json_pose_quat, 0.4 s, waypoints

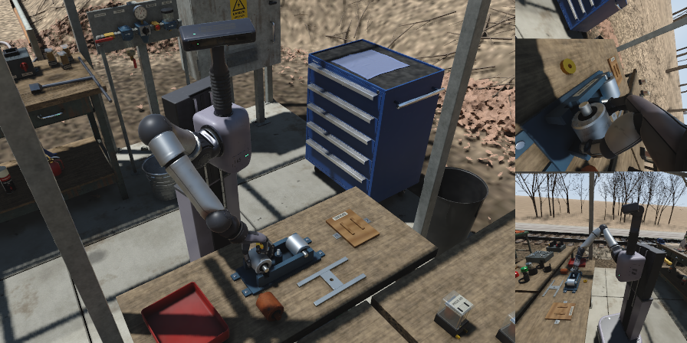R 445 -250 935, 30 -11 -95, 25 97 -3, 49, tips 12 7 105, 20 68 106, 5 68 105, -9 36 47. Base. Camera 1052 -826 1870, -58 56 -59, 72 69 -4
{"arm": {"position": [0.445, -0.250, 0.935], "rotation": [0.155, 0.122, 0.980, -0.036], "gripper": 0.049, "thumb": [0.012, 0.007, 0.105], "index": [0.020, 0.068, 0.106], "middle": [0.005, 0.068, 0.105], "ring": [-0.009, 0.036, 0.047]}, "base": [0.000, 0.000, 0.000]}

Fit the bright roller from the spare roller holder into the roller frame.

{"arm": {"position": [0.445, -0.249, 0.915], "rotation": [0.161, 0.122, 0.979, -0.039], "gripper": 0.034, "thumb": [0.013, 0.050, 0.092], "index": [0.018, 0.047, 0.101], "middle": [0.005, 0.047, 0.098], "ring": [-0.009, 0.036, 0.048]}}
